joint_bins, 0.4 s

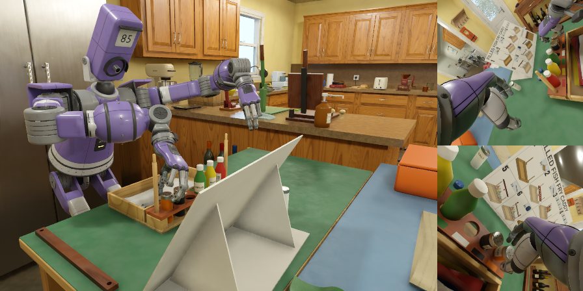R joints 123 30 -90 94 47 -91 55, 625 -145 91, -1 -40 -92, 100 0 -1, 45, tips 14 17 125, 23 76 125, 6 77 126, -10 40 66. L joints 138 47 -86 78 95 -68 -17, 650 226 234, 15 15 -98, -71 70 0, 54, tips 15 -12 124, 24 -81 126, 7 -82 125, -10 -41 66. Torso joints 320. Base. Camera 1182 -631 424, -60 76 -26, 78 62 1

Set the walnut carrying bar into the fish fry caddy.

134 124 132 127 131 121 126 120 128 128 128 128 128 128 128 128 128 128 128 128 128 128 128 128 128 128 128 143 128 128 128 128 128 128 128 128 128 128 128 128 128 128 128 128
